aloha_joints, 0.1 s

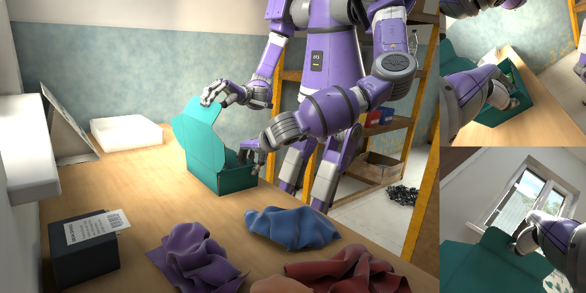R joints 24 13 -51 97 -76 -44 90, 513 17 998, 86 10 -50, 49 6 87, 0, tips 15 41 123, 19 53 125, 4 52 125, -13 51 122. L joints 49 36 -67 68 111 -53 -91, 410 102 802, 0 -21 -98, 2 98 -21, 4, tips 15 -34 124, 23 -53 125, 4 -53 125, -11 -55 120. Torso joints 528. Base. Camera 932 722 1155, -51 -79 -33, -84 54 2
[0.857, 0.625, -1.164, 1.178, 1.937, -0.925, -1.586, 0.04, 0.015, -0.034, 0.124, 0.023, -0.053, 0.125, 0.004, -0.053, 0.125, -0.011, -0.055, 0.120, 0.419, 0.230, -0.883, 1.685, -1.327, -0.771, 1.569, 0.00, 0.015, 0.041, 0.123, 0.019, 0.053, 0.125, 0.004, 0.052, 0.125, -0.013, 0.051, 0.122, 0.528, 0.000, 0.000, 0.000]

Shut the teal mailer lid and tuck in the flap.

[0.850, 0.619, -1.162, 1.166, 1.940, -0.922, -1.597, 0.00, 0.026, -0.064, 0.111, 0.019, -0.034, 0.116, 0.005, -0.041, 0.118, -0.011, -0.049, 0.117, 0.421, 0.232, -0.882, 1.674, -1.332, -0.770, 1.587, 0.00, 0.018, 0.064, 0.111, 0.020, 0.035, 0.117, 0.005, 0.046, 0.122, -0.011, 0.043, 0.119, 0.527, 0.000, 0.000, 0.000]
